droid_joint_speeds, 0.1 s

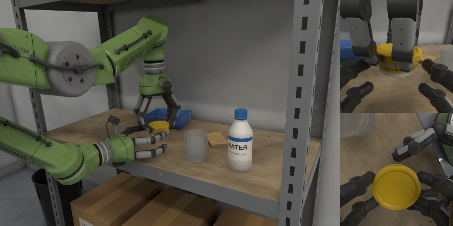R joints -4 -15 73 48 130 134 -17, 503 -171 86, 0 0 -100, -87 49 0, 51, tips 19 -34 146, 18 34 146, -18 31 146, -18 -31 146. L joints -62 -16 53 26 54 61 17, 482 -166 51, 97 -25 -4, -25 -97 0, 64, tips 18 40 147, 18 -40 147, -18 -40 147, -18 40 147. Torso joints 504. Camera -91 -627 338, 79 55 -28, 56 -83 -5

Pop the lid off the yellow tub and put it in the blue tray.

[0.00, -0.01, 0.00, 0.00, 0.00, 0.00, 0.00, 0.71, 0.000, 0.000, 0.000, 0.000, 0.000, 0.000, 0.000, 0.000, 0.000, 0.000, 0.000, 0.000, 0.05, 0.01, 0.00, 0.00, -0.01, -0.06, 0.02, 0.48, 0.000, 0.000, 0.000, 0.000, 0.000, 0.000, 0.000, 0.000, 0.000, 0.000, 0.000, 0.000, 0.000]
